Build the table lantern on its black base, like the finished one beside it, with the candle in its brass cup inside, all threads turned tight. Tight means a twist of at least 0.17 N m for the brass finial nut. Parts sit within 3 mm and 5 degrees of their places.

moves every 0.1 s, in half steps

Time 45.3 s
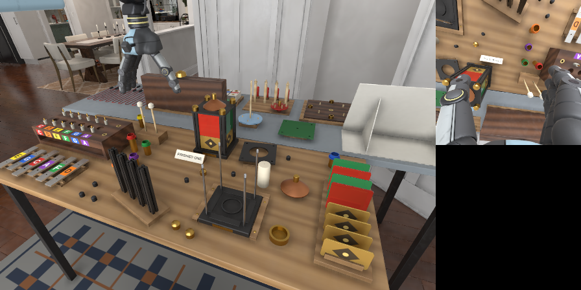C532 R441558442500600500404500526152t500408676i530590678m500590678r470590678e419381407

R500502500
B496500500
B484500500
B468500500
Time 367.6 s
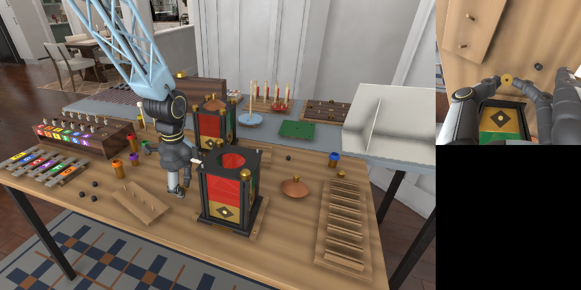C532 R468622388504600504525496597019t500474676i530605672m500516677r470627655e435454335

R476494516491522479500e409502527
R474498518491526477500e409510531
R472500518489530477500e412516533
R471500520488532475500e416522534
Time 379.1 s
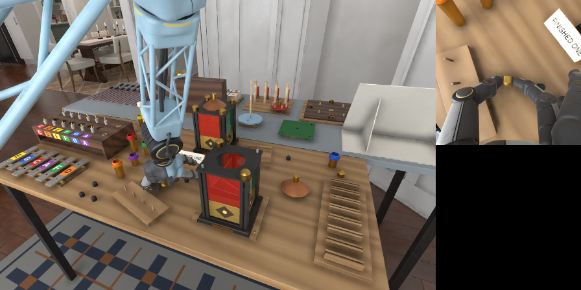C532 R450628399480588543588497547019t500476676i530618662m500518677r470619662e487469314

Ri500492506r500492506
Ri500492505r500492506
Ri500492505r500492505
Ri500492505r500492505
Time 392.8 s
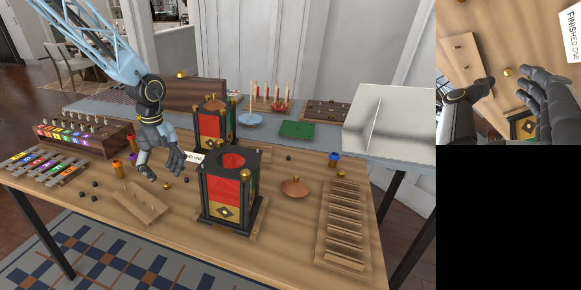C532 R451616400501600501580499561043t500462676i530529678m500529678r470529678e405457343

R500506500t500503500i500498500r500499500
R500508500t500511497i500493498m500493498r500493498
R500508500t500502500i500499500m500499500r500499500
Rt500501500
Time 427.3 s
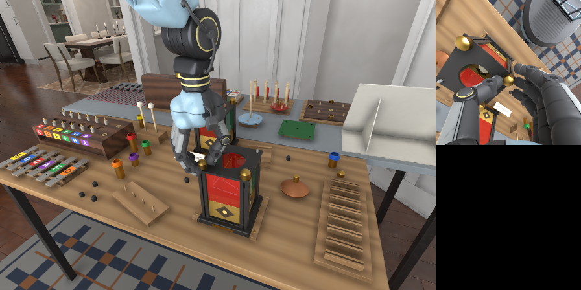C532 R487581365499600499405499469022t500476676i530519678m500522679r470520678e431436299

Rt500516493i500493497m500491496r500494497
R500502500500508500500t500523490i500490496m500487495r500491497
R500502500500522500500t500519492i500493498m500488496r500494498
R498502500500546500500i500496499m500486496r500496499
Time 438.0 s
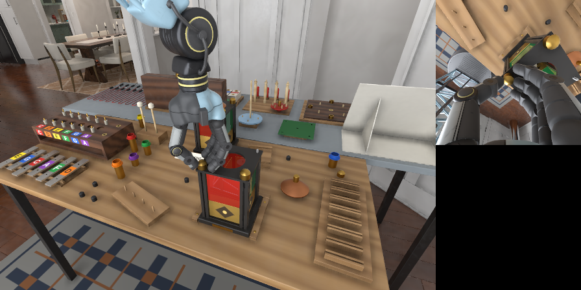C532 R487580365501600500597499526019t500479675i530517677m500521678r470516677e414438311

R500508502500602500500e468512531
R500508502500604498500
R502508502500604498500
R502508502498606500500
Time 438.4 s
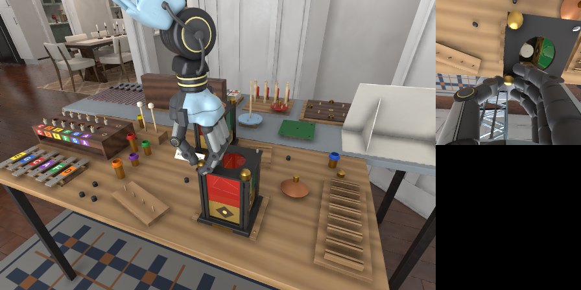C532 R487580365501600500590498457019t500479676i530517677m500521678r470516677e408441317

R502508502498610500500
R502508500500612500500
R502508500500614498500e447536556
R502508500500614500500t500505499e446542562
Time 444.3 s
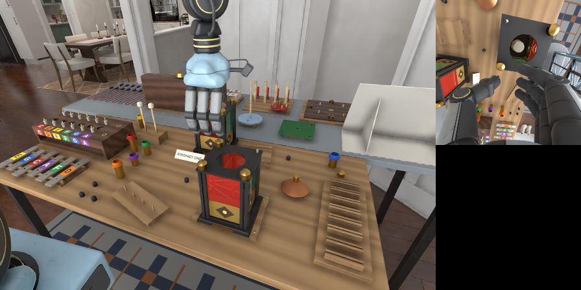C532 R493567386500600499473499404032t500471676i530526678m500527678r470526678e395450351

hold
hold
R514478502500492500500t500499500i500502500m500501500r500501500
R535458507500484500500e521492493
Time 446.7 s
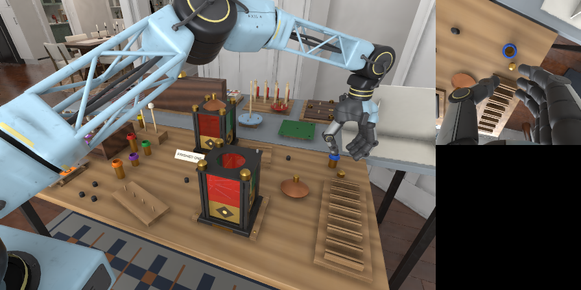C532 R600609408500600499600500495034t500470676i530528678m500528678r470527678e491509375

R527586508e530554500
R509560505e509532507
R499530504502500498500e499508504
Re496498503
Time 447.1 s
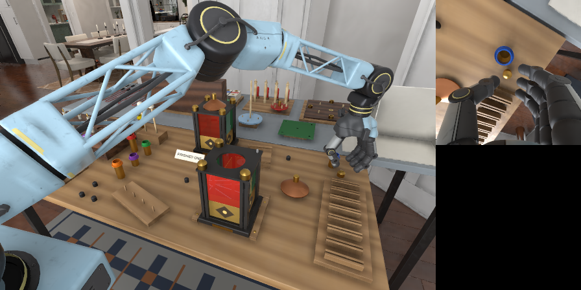C532 R602619409501600500600499499034t500470676i530528678m500528678r470527678e495518375

hold
R500500500
hold
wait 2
R500500502
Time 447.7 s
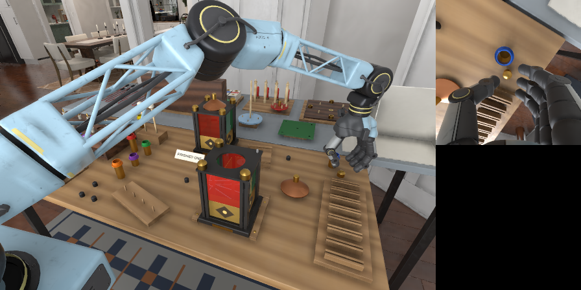C532 R602619409501600500600499499034t500470676i530528678m500528678r470527678e495518375

hold
hold
hold
R497522494500518500500
R495540493500534500500
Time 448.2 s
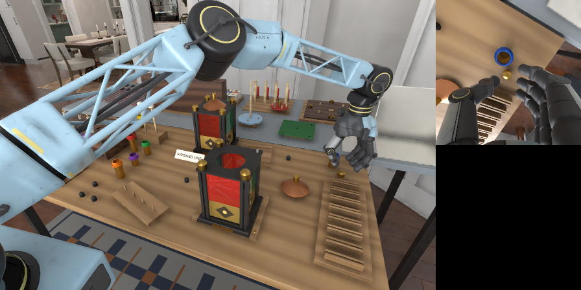C532 R602620409501600500600499496034t500470676i530528678m500528678r470527678e495518375

R495554495500530500500
R498548498
R500532498
hold
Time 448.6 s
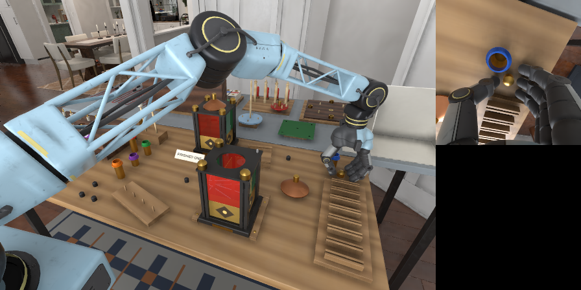C532 R601628408501600500598499482034t500470676i530528678m500528678r470527678e495523376

R500504500500500500500
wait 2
Rt500503500i500497500m500496500r500497500
Rt500506500i500494500m500493500r500493500
Rt500510500i500491500m500490500r500490500
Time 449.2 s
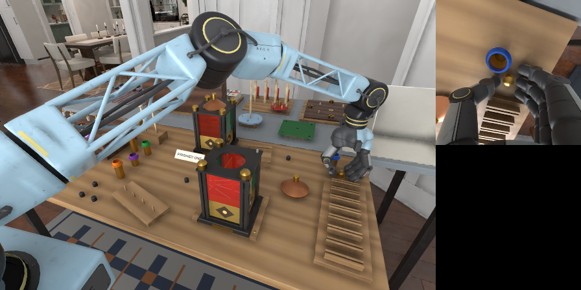C532 R601629408501600500598499482029t500472676i530525678m500525678r470524678e496523376

Rt500504500i500496500m500495500r500495500
Rt500504500i500496500m500495500r500495500
Rt500501500i500501500m500498499r500499500
Rt500511496i500495498m500493497r500495498
Rt500522491i500490496m500487495r500490496
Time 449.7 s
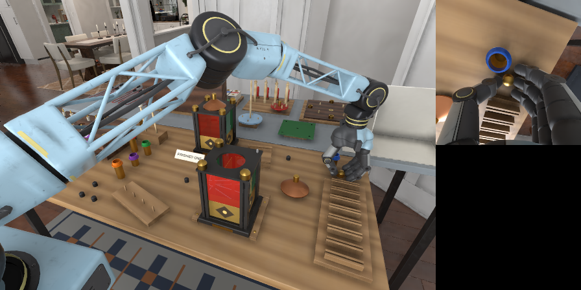C532 R601628408501600500598499482021t500476676i530519677m500521678r470517678e496523376

Rt500529486i500486495m500483493r500487494
Rt500525488i500490497m500482494r500490496
Rt500522490m500477492r500494498
Rt500517493m500474492r500498500
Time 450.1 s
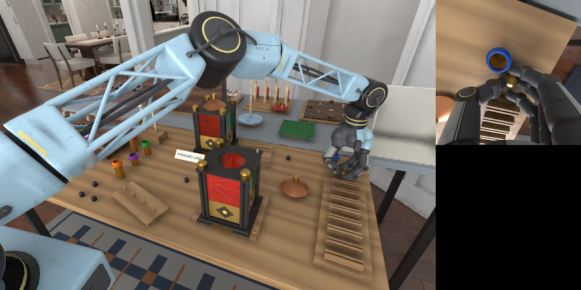C532 R601628408501600500598499482016t500486672i530506673m500526679r470504672e495523376

Rt500514495m500477493
Rt500512495i500501501m500478493r500501501
Rt500510496i500503502m500479494r500502502
R500500500t500507498i500504502m500481495r500504502
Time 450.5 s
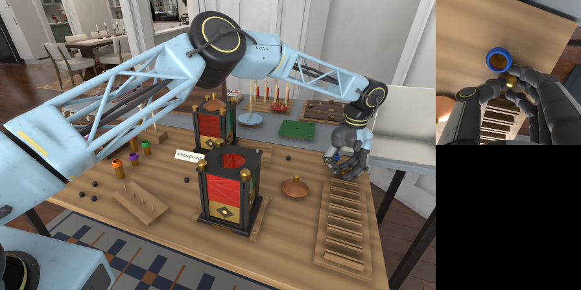C532 R601628408501600500598499482017t500485673i530507674m500526679r470505674e495523376

R500474498t500506498i500504502m500482495r500504502
R495440497500498500500t500505498i500504501m500483495r500504501
R479398493500484500500t500504499m500484495r500503501e467426499
R460382488500468500500t500503499i500503501m500485495r500503501e451402497
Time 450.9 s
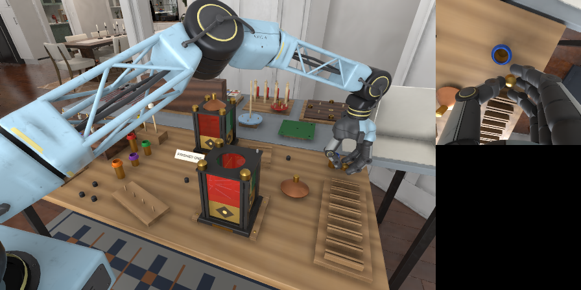C532 R600618407501600500599499486018t500483674i530512675m500525680r470509675e493515376

R449388483500444500500t500505499i500501501m500481494r500501501e446392489
R445404480500426500500m500483494e447394481
R442420478498414500500t500507498m500484495e450400477
R438430478498410502500t500507497m500487496e453404470
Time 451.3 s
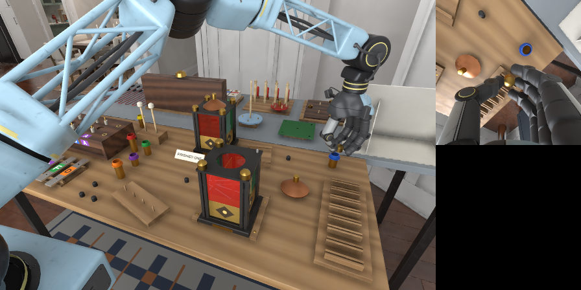C532 R589598404502600501595498531018t500480676i530513676m500522679r470510676e482494373

R438438476498410500500t500505498i500501500m500488497r500501500e456408464
R436446477500408502500r500502500e458412458
R434448479500406500500t500504499i500502501m500489497
R434450477498404500500m500489496
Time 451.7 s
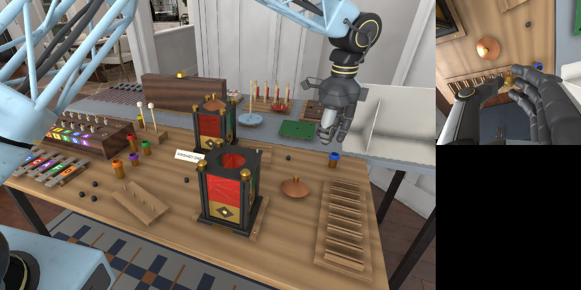C532 R577586399501600502558498582019t500479676i530514677m500522680r470512676e473476365

R434452477498402500500t500506498m500487495
R432456475498400500500m500488496
R430458474498400500500i500500499e461430439
R425460472498398502500e459434437
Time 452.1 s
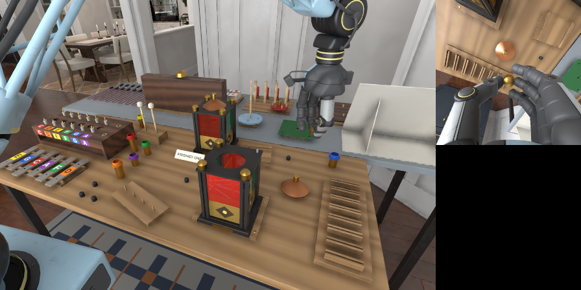C532 R563577394501600502493498600019t500479676i530515677m500521679r470512676e465461353

R422464475498398502500e460438433
R421466473500396502500t500508497i500499500r500499500e460438429
R417468471500396500500t500509497m500488496
R411470470500398500500m500487496
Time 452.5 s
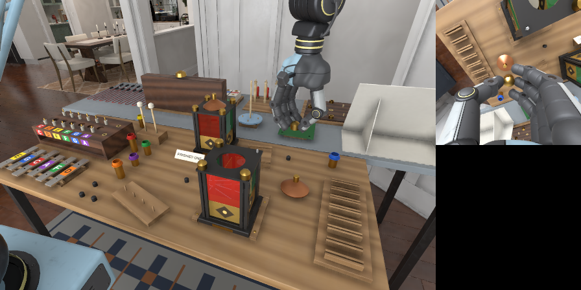C532 R547569389499600501429499570019t500479676i530514676m500521679r470512676e457448339

R404476467498400500500r500499500
R400486464498402502500t500508497m500488496
R402502465498408502500
R426522474500430502500t500506498m500489496r500501500
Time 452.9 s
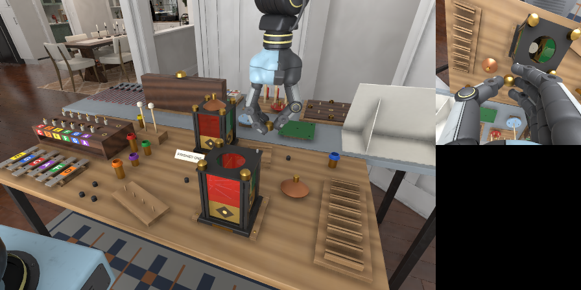C532 R528566382499600500401499510018t500479676i530514676m500521679r470511676e447439324

R455536484500454500500i500501500
R481530495500478502500
R494516499498492502500m500488496
Rt500507498m500487496
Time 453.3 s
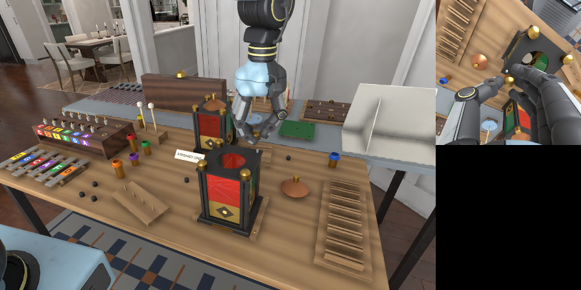C532 R522571380498600500401498488019t500479676i530514677m500522679r470512676e446438322

Ri500499500r500499500
hold
R504506499500500502500
R510518499499500506500m500489496
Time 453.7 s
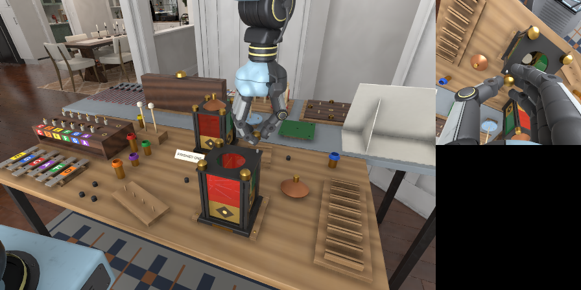C532 R522571380498600500401498488019t500479676i530514677m500521679r470511676e447438322

R512530498499500508500
R508534499t500506498i500501501r500501501
R502524500
R498512498t500505498i500501500r500501500
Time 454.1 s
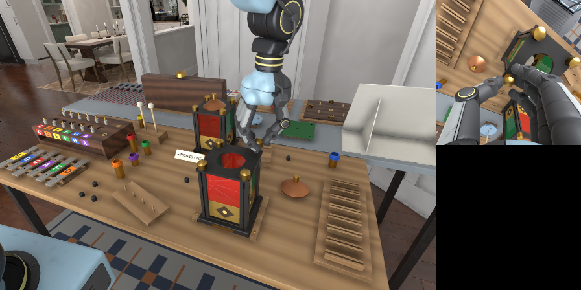C532 R524577380494600499401494488019t500479676i530514677m500521679r470512677e451440325

Rm500490497
R500502500t500505498i500501500r500501500
Rt500506498m500489496
Rt500508497i500499500m500488496r500499500
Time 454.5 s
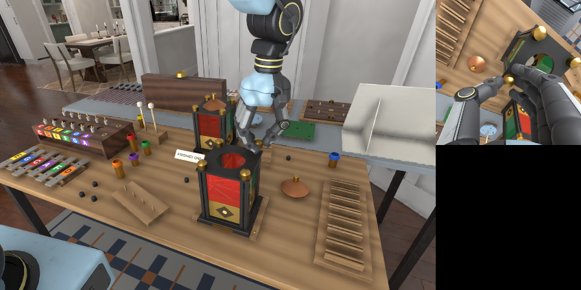C532 R524577380494600499401494488019t500479676i530515677m500521679r470513677e451440325

R498506500500494500500t500509497
R498508502500490500500
R498510502500492500500
R500510500500496500500
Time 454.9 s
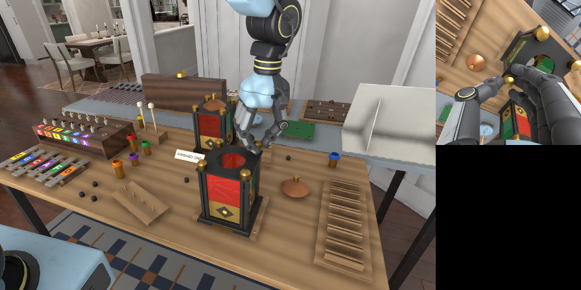C532 R523578380494600499402494484018t500479676i530514677m500521679r470511677e452441326

R500510498
R502508500t500507498
R500510500
R500510500
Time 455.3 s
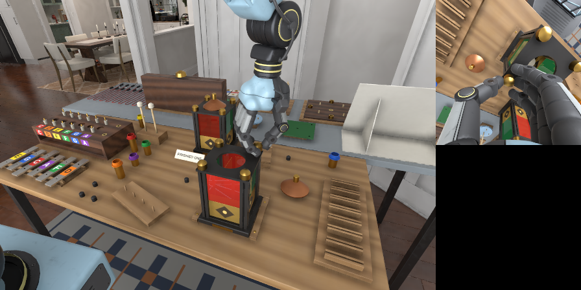C532 R523580380494600499402494483019t500479676i530514677m500521679r470511677e452441326

Rm500489497
Rt500507498
Rt500506498r500501500
Ri500501500m500489496
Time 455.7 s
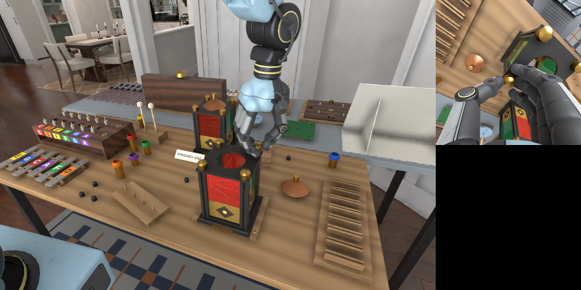C532 R523580380494600499402494483019t500479676i530514677m500521679r470512677e453441327

R500502500t500505498
Rm500490496
R500504500m500489496
R500506500t500507498i500499500m500488496r500499500
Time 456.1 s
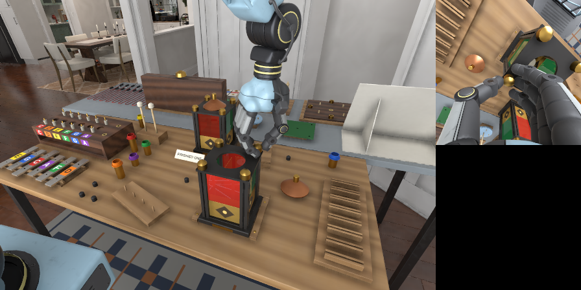C532 R523581380494600499402494483019t500479676i530515677m500521679r470512677e453441327

R500506500t500509497m500487496
R500506500
hold
R500504500t500507498m500488497
R500502500t500506498m500489496
hold
Rm500488496
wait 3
R500502500500540500500
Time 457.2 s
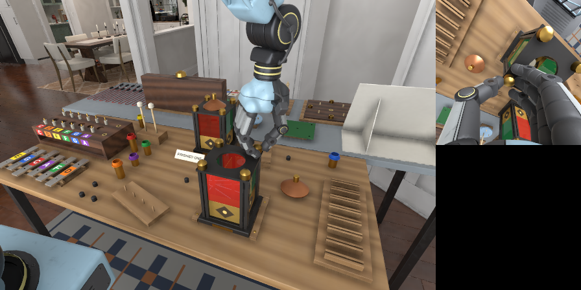C532 R523581380494600499402494483018t500479676i530514677m500521679r470511677e453442327

R500502498500580500500
R500502498500602500500
R498502498500600500500
R498502498498598500500
